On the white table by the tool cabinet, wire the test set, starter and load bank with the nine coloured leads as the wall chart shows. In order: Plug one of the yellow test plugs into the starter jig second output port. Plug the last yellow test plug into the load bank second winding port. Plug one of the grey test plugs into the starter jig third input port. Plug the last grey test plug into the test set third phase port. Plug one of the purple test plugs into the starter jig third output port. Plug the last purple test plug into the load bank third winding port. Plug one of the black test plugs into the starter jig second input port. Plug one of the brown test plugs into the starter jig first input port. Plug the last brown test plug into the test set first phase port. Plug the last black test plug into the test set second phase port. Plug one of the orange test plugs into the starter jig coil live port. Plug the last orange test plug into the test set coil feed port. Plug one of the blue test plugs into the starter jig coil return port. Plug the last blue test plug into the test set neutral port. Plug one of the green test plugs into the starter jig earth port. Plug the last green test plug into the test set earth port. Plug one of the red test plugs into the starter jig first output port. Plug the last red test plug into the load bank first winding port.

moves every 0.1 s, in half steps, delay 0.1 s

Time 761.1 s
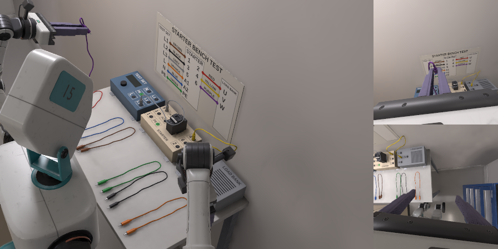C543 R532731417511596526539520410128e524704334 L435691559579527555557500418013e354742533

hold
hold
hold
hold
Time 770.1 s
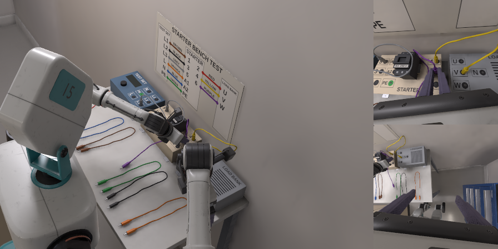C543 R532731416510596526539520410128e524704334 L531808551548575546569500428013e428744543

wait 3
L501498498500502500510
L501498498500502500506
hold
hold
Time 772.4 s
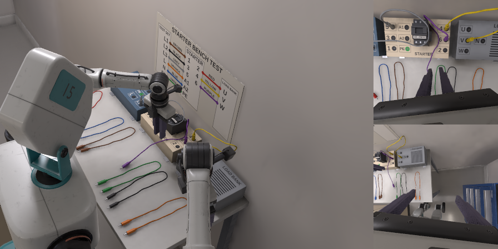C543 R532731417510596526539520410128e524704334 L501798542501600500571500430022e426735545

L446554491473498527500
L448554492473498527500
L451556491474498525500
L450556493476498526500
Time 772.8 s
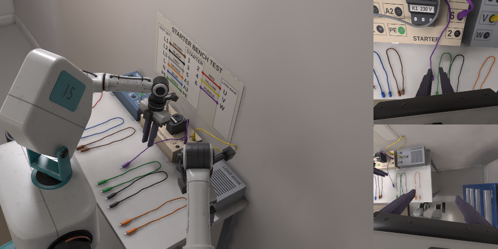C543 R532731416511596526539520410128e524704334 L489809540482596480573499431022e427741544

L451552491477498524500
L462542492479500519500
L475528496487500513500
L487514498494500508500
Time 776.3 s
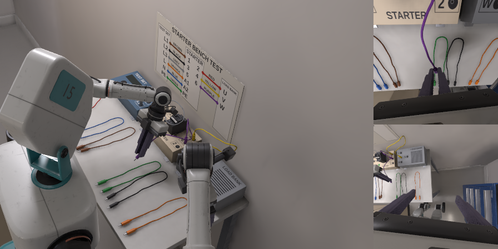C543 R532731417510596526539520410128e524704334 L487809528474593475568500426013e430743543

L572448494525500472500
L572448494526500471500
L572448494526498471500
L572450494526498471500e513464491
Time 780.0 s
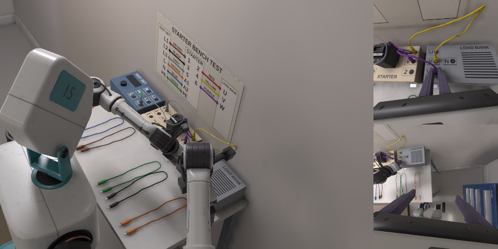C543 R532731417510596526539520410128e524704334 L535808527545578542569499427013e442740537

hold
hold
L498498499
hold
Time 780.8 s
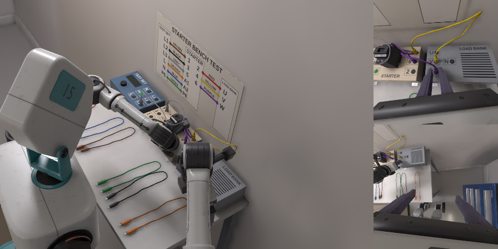C543 R532731417511596526539520410128e524704334 L534803526543581540569500427019e442739537

L464434473477502524500e496454500
L447448467476502526500
L435480460476502526500
L429516458476502526500
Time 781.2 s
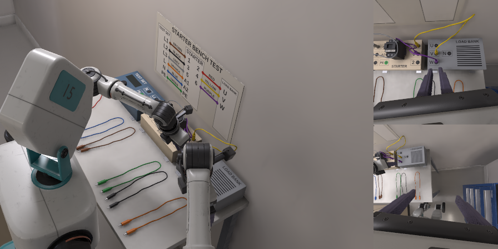C543 R532731416510596526539520410128e524704334 L525791519528592526568500426019e440730538

L429540455478500527503
L429546455478500527500
L429546453475502528500e493520505
L429546453475502528500e490522506
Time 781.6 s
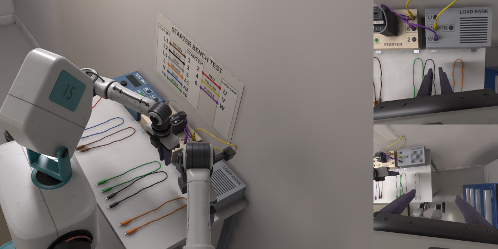C543 R532731416510596526539520410128e524704334 L509798509510599509567500426019e437733540

L429546453478502527500e489526504
L430546451478502527500e494528504
L430544451475502528500
L429544453475502528500
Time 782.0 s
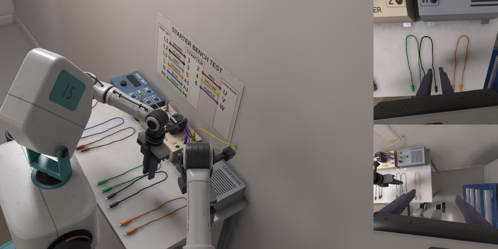C543 R532731416510596526539520410128e524704334 L494808499490599491566500425022e435739541

L435542456478500527500
L440538459478502527500
L452530467479502523500
L467522477484500519500
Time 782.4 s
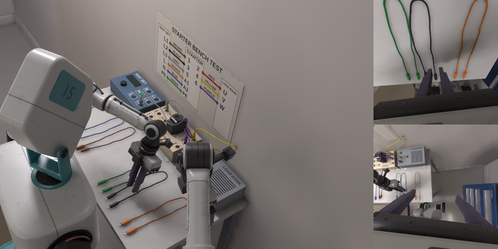C543 R532731416510596526539520410128e524704334 L480817490470592474565500424022e434747541

L479512487489500512500
hold
L498502499
hold
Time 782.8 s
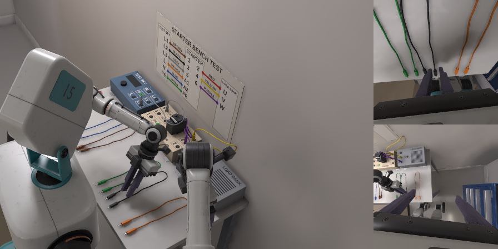C543 R532731417511596526539520410128e524704334 L477819487464588469565500424022e434750540

hold
L480500486494502508500
L460504473487502518500
L454512468481502524500e504524493
L459520470478502527500e508530488
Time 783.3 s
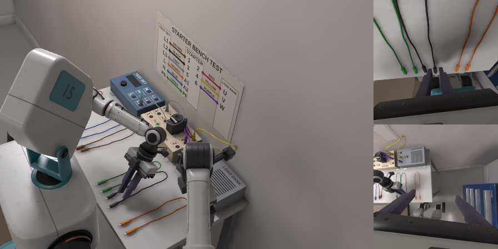C543 R532731416511596526539520410128e524704334 L471820483456582463564500423022e434754540

L474528480478502525500e515534483
L487532491482502522500e522534479
L495526497488500514500
L498516499495500506500
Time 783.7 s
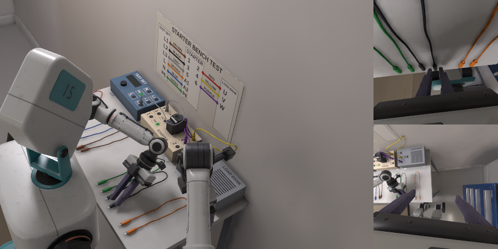C543 R532731417511596526539520410128e524704334 L466825480443568454563500423022e437759537

L502508501
hold
hold
L500500500500500500478
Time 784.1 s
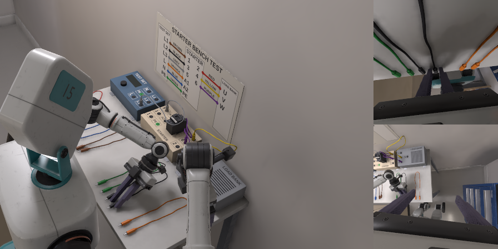C543 R532731416511596526539520410128e524704334 L466827480441565452563500422022e438761535

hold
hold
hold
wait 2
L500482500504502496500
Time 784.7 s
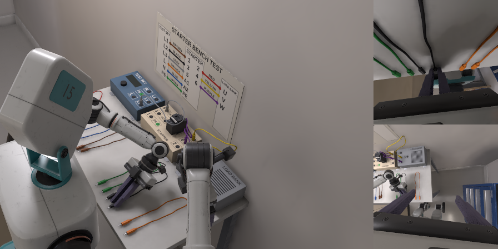C543 R532731417511596526539520410128e524704334 L466827480441565452563500422013e438761535

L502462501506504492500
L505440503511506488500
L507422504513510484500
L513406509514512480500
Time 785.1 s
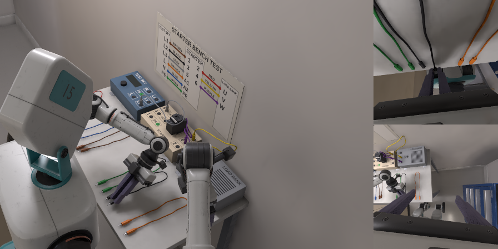C543 R532731417510596526539520410128e524704334 L467820480444571457561500421014e437756538

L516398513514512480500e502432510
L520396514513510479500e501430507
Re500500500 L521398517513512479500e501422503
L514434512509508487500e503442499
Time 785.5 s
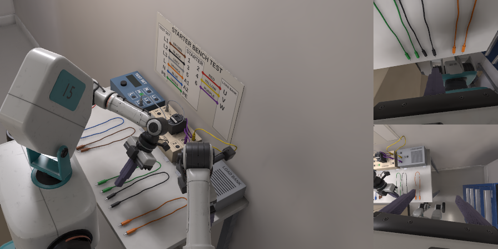C543 R532731417510596526539520410128e524703334 L470798483454583470554500416000e436742540

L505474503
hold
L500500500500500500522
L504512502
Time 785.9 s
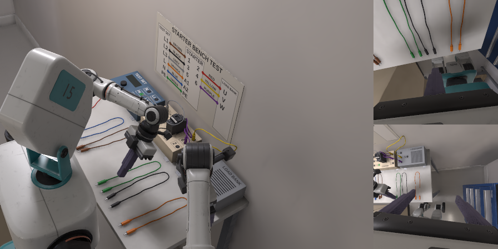C543 R532731417510596526539520410128e524704334 L472790484458587475551500414000e436734540

L508532506500496500500
L511552510500494500500
L512560511
L513564509500496500500
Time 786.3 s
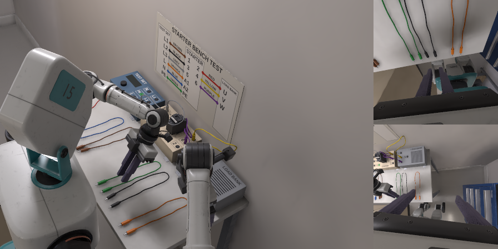C543 R532731416511596526539520410128e524704334 L473796485459587474553500415022e436737540

L514564507501494498500
L513564509501494498500
L512564508501496498500
L508556506500496500500e504518496
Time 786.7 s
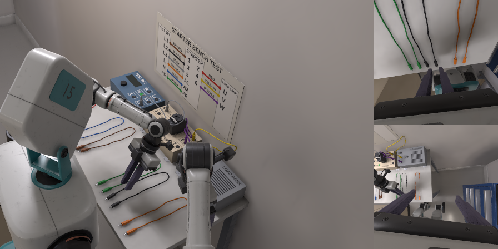C543 R532731416511596526539520410128e524704334 L476810487460587473556500417022e437744540

L507542504501494498500
L505524503
L501510503
L500502500
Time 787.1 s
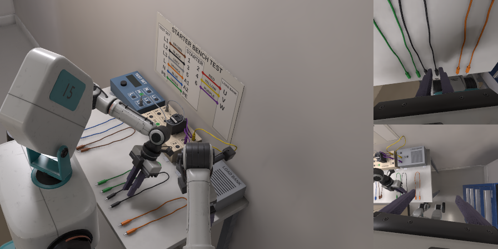C543 R532731417511596526539520410128e524703334 L478819488461588472559500419022e437748539

hold
hold
L487500491495500506500
L467500477488498514500
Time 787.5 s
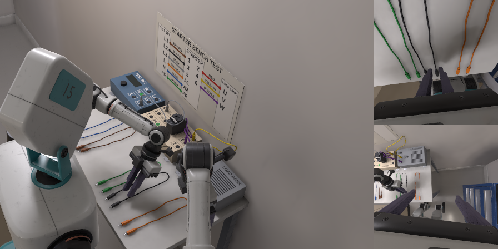C543 R532731416510596526539520410128e524703334 L477820488461588472559500419022e437748539

L458508468484496523500
L456516467479496528500
L468524475479498528500
L482530487481498524500
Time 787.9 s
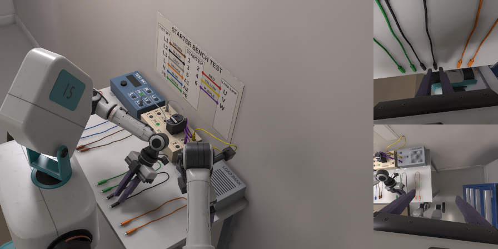C543 R532731416510596526539520410128e524703334 L469822482447575460561500420022e437753538

L494528495487498516500
L498520499494498508500
L500512500498500504500
hold
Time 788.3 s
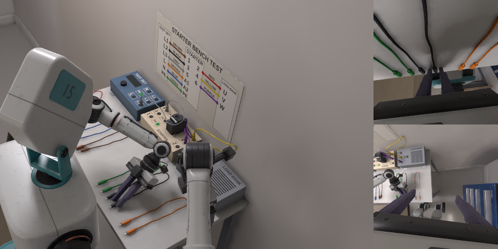C543 R532731417511596526539520410128e524703334 L467827480441565453562500421022e440759535

hold
L499500502501500498478
hold
hold
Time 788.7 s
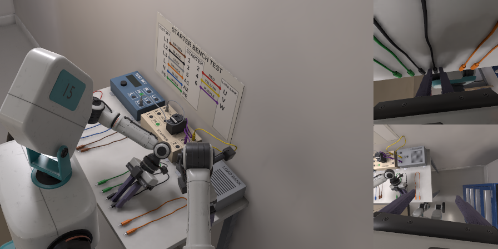C543 R532731417511596526539520410128e524703334 L467827480440565454561500421022e440760534

hold
hold
hold
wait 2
L502482501502502496500
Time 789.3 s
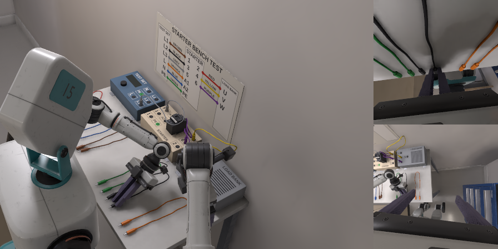C543 R532731417510596526539520410128e524703334 L467827481440566454561500421013e440760535

L502462501505504494500
L504440500511506488500e494454517
L507422504513508484500e493440519
L512406508512510481500
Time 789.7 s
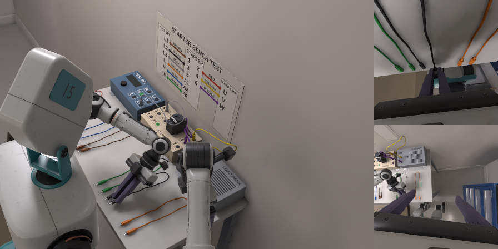C543 R532731417510596526539520410128e524704334 L468820481443571458559500419013e439754537

L516398513513512479500
L519396516514512480500
L521394517513510478500
L521394517514512476500e493418501
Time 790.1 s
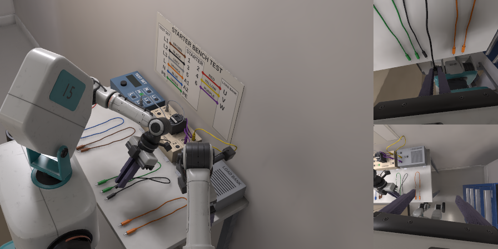C543 R532731417510596526539520410128e524704334 L472796484454584472552500414013e437737540

L519394516514512476500e491406495
L517394515513512475500e482398491
L517394515514514473500e474406489
L512394515514514471500e467410486
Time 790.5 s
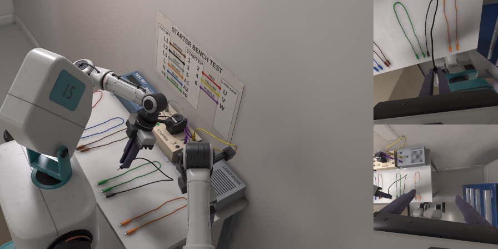C543 R532731416510596526539520410128e524703334 L476775487468593483545500411013e435721539

L509394513513514471500e462424487
L504392511512514468500e451428486
L499392511512514468500e445434486
L495390509513514466500e446446486
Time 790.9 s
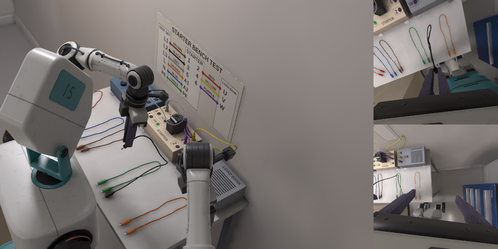C543 R532731417510596526539520410128e524704334 L478749490492600497534499406013e423700535

L492390507511516465500e443452485
L490394506510516467500e438456485
L488398505508514466500e443468489
L487402504506514465500e449482494
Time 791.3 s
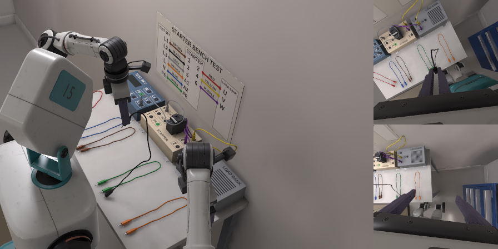C543 R532731416510596526539520410128e524704334 L476728492515599503524500403013e413692533

L486406506506514465500e452492498
L486410506506514465500e455498500
L484414505505514464500e456502503
L484422505504514466500e456508507
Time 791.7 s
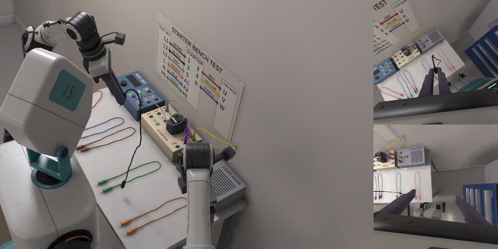C543 R532731417510596526539520410128e524704334 L473707493541591505513500401013e403690532

L484432505504514466500
L487448503501512471500
L493466501501508480500
L497482501501504489500
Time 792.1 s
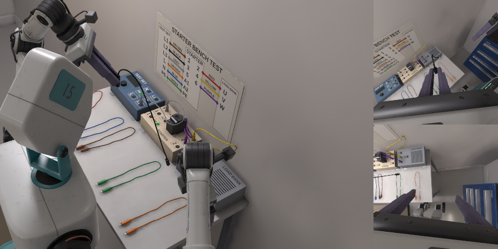C543 R532731417511596526539520410128e524703334 L469692494562578502503500400013e394692534

hold
hold
hold
hold
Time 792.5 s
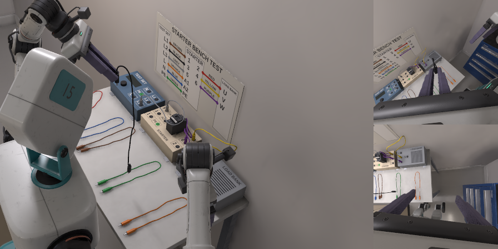C543 R532731417510596526539520410128e524703334 L469690494566575501501500400013e393693534

hold
hold
hold
hold
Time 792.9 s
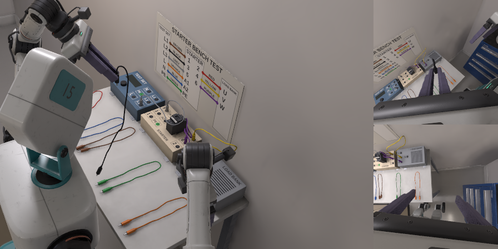C543 R532731417510596526539520410128e524703334 L469690494566575501501500400013e393693534

hold
hold
hold
hold
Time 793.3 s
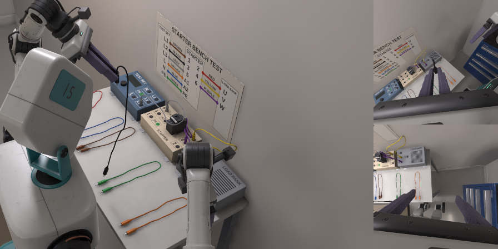C543 R532731417511596526539520410128e524703334 L469690494566575501501500400013e393693534

hold
hold
hold
hold
